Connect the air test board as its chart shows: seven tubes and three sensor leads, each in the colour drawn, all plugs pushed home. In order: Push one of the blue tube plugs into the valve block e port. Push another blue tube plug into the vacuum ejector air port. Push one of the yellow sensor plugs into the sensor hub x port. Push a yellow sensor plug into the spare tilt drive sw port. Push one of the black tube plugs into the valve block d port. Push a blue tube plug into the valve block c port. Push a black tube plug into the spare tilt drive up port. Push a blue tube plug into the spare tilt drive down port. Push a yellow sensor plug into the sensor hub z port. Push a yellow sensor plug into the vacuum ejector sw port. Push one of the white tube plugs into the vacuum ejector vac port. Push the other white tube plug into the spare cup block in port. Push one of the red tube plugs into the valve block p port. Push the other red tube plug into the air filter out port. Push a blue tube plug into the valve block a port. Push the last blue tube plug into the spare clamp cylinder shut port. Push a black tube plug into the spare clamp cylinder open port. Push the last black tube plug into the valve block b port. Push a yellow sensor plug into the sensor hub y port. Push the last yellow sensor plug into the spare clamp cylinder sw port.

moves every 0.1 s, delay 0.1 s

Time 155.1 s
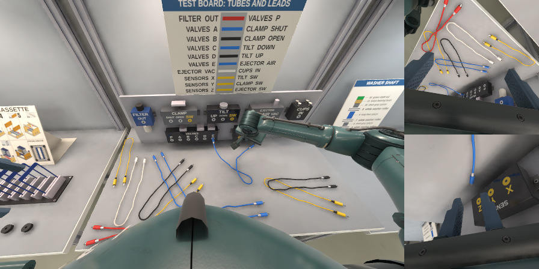C545 R556626359537585537428501570028e598566301 L392582281532593520448500586110e376542196 E497545

R496532505501507500500
R499520502
R500509500
hold
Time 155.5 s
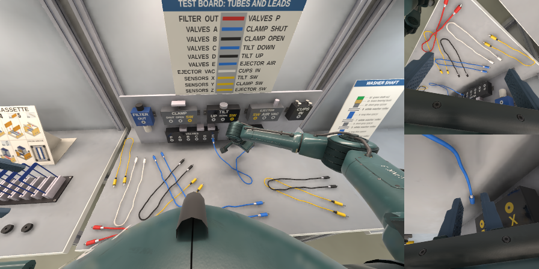C545 R555639361541585534435500576028e592571302 L392582281532593520448500586110e376542196 E497545

hold
hold
R501505501500500500496
R502511501
R503515500
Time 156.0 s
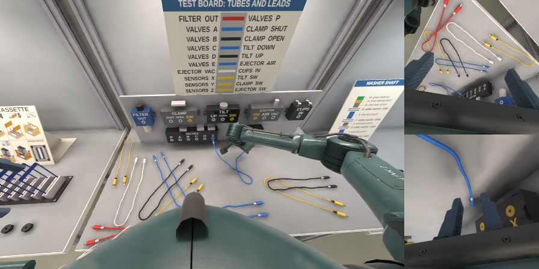C545 R555640361540585534435500576024e592572301 L392582281532593520448500586110e376542197 E497545

R503516500
R502515501
R501514501
R501510500
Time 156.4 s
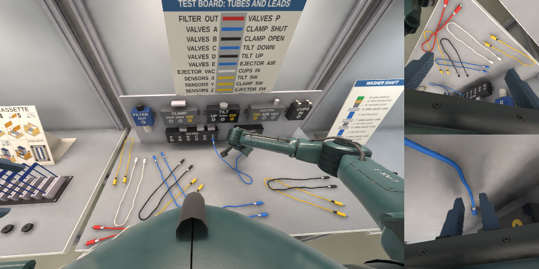C545 R556647361541585534435500576024e591575300 L392582281532593520448500586110e376542196 E497545

R500506500500500500482
hold
hold
hold
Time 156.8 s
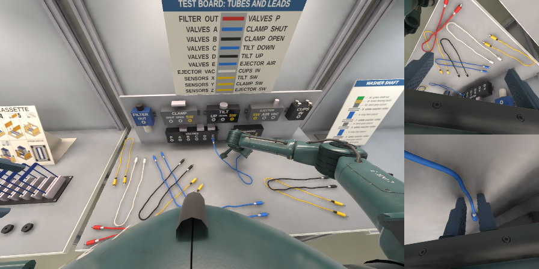C545 R556649361540585535435500576009e590575300 L392582281532593520448500586110e376542196 E497545

hold
hold
R502500499
R502496497
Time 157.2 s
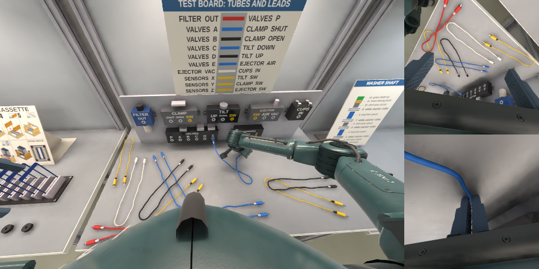C545 R556649361540585535435500576004e591575300 L392582281532593520448500586110e376542197 E497545

R502491493500498500500e510492499
R501487482500493500500
R502489470500488500500
R503498466499487500500
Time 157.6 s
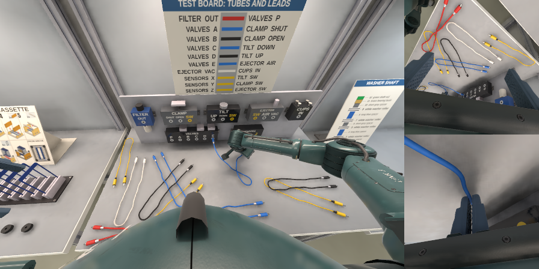C545 R557645356538585537430500572004e598572297 L392582281532593520448500586110e376542196 E497545

R504507469499489500500
R502510481500493500500
R501510491500497500516
R500506498
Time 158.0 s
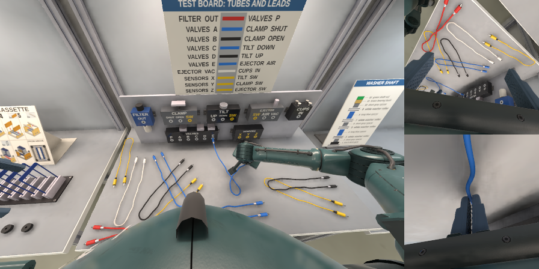C545 R558646345532585542421500562004e604573293 L392582281532593520448500586110e376542197 E497545

hold
hold
hold
R498494497
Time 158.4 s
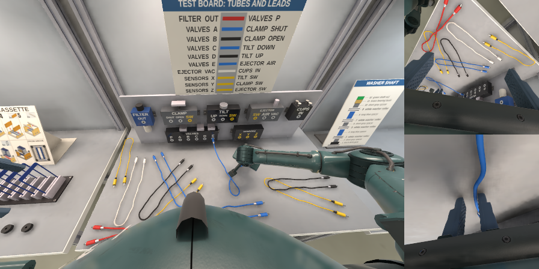C545 R558648345532585542421500561020e604573293 L392582281532593520448500586110e376542196 E497545

R495487494
R492474491e504489503
R491463489e506484504
R493456491e506483504
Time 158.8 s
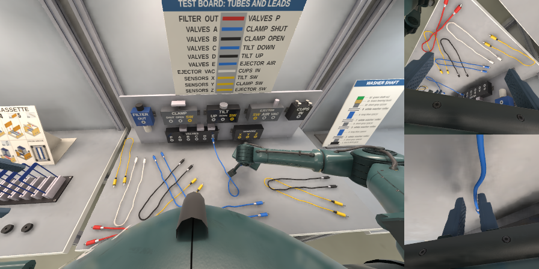C545 R555640342532585542421500561020e606569294 L392582281532593520448500586110e376542196 E497545

R495457494e506484503
R497466497
R499478499
R500490500
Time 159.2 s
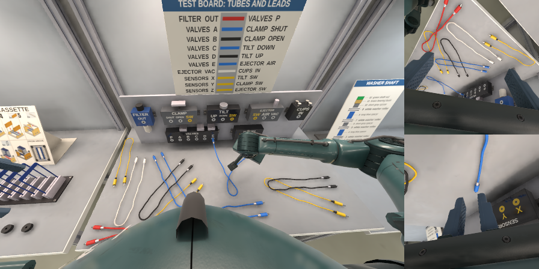C545 R554624340532585542421500561020e607564295 L392582281532593520448500586110e376542197 E497545

hold
hold
R506499506500503500508
R514500515500507500500
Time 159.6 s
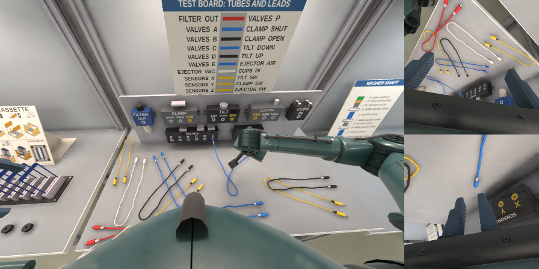C545 R554622340533585542421500561020e607564295 L392582281532593520448500586110e376542196 E497545

R521508528501513499500
R524520537502517498500
R518532535503516498500e480512511
R510537526503512498500e478514510
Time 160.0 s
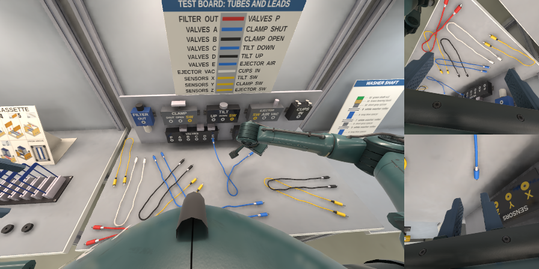C545 R562628352542584535435501576028e603566297 L392582281532593520448500586110e376542196 E497545

R504531514502506498500
R501521506501502499500
R500511502
hold
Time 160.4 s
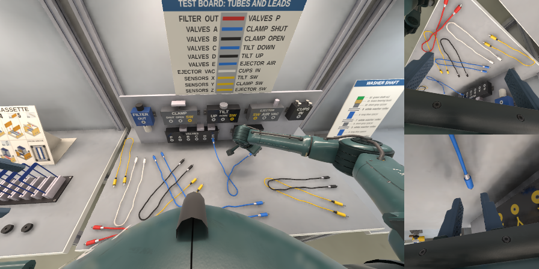C545 R564639358547582533441500581028e598571299 L392582281532593520448500586110e376542196 E497545

hold
hold
R502508501499500501500
R504515502499500502500
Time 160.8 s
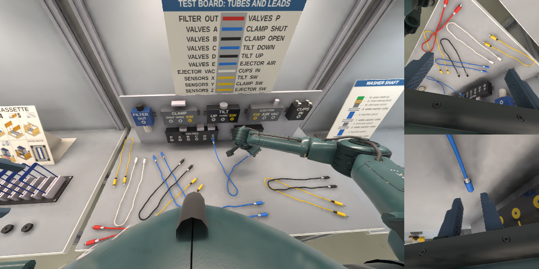C545 R564641358546582533441500581028e598571299 L392582281532593520448500586110e376542197 E497545

R503519502
R502518502
R501514501
R501509500500500500472
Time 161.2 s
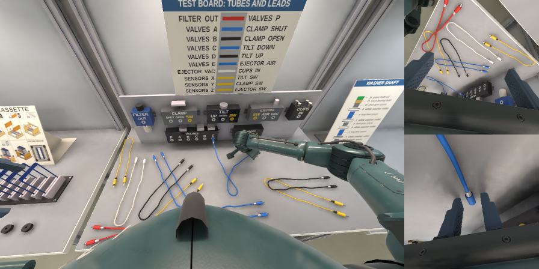C545 R565648359545583533441500581028e596574298 L392582281532593520448500586110e376542196 E497545

hold
hold
hold
hold
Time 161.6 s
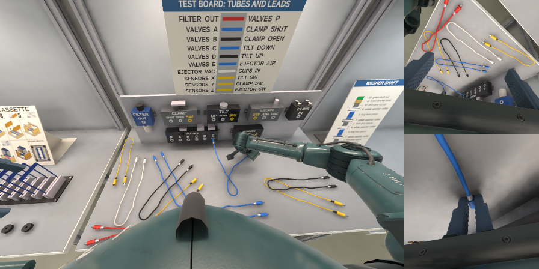C545 R565649359545583533441500581011e596575298 L392582282532593520448500586110e376542197 E497545

hold
R500502500
R500494499
R500483498499499500500
R501463494499495500500e518480498
R502448489499490501500e529472493
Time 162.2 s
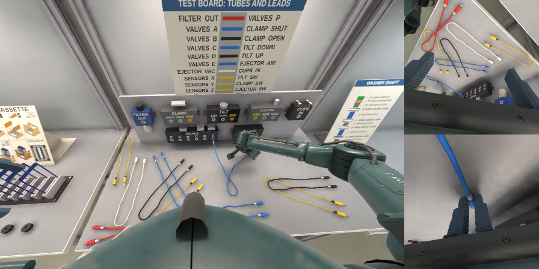C545 R565644358545583533440500580010e600571297 L392582281532593520448500586110e376542196 E497545

R506441483498483502500e539467484
R509441479497476503500e545465474
R512443477497468502500
R514447480498462501500
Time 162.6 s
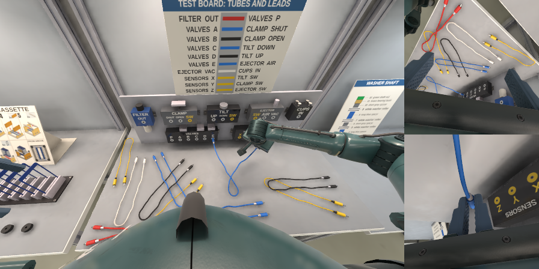C545 R568619351531585542420499559010e618556287 L392582281532593520448500586110e376542196 E497545

R514456496502458499500
R511468515506458498500
R507483533506469499500
R503495543504482500500
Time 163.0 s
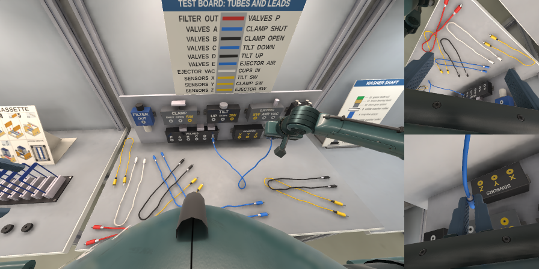C545 R573603352503583556400500505010e629548273 L392582282532593520448500586110e376542197 E497545

R500501537501491499500
R499502523501497499500e493499513
R500501510
hold
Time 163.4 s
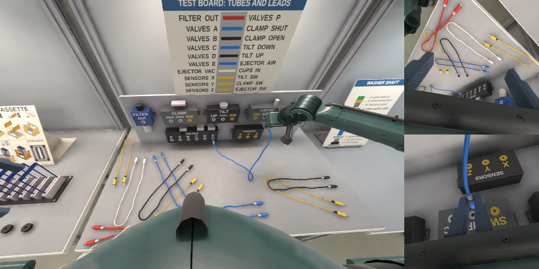C545 R573603365496582557400500494010e626549278 L392582281532593520448500586110e376542196 E497545

hold
R500500500
hold
R500500501
R503499506499500500500
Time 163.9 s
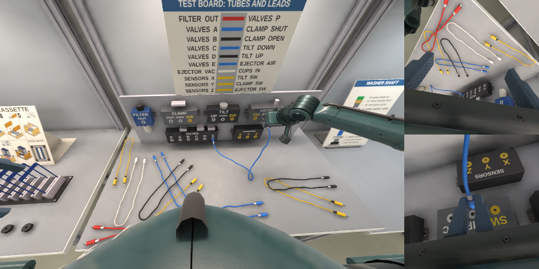C545 R573603365497582558400500494010e626549278 L392582281532593520448500586110e376542196 E497545

R505499511
R504498514499500500500
R502499514
R501499513
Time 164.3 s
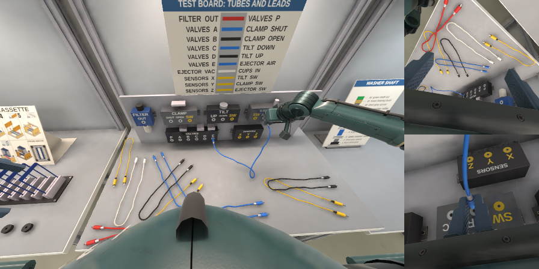C545 R575603370497583556400500494010e624549280 L392582281532593520448500586110e376542196 E497545

R501499511
R501499511501500500500
R501498512502500500500
R501498514503500500500
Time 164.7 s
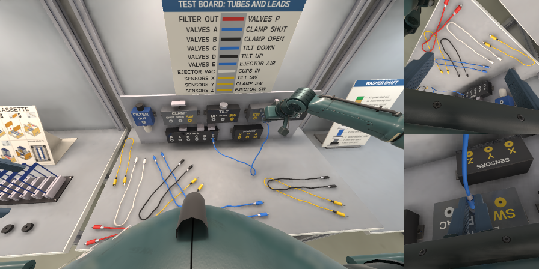C544 R575603374496583555400500494010e622549284 L392582282532593520448500586110e376542197 E497545

R501498517
R501497520505501500500
R501497522
hold
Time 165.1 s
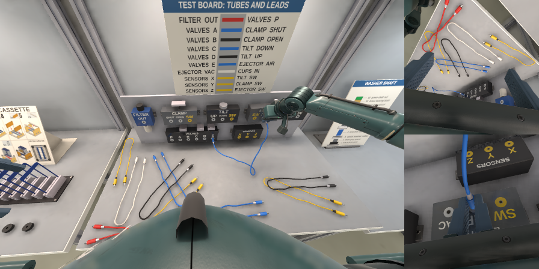C544 R575603375497584554400500494010e621550286 L392582282532593520448499586110e376542198 E497545

hold
R501496517
hold
hold
